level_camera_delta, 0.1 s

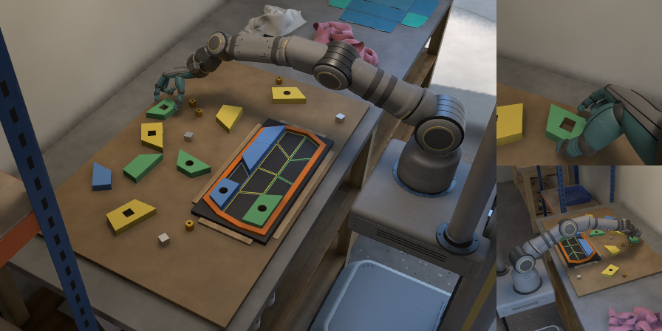R -207 912 1204, -32 85 -43, -80 0 60, 36, tips 13 6 104, 13 73 105, 5 37 62. Base. Camera 1798, 1 69 73, 100 -1 0

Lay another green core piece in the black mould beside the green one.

R495510496500500500499t500501500i500499500m500500500
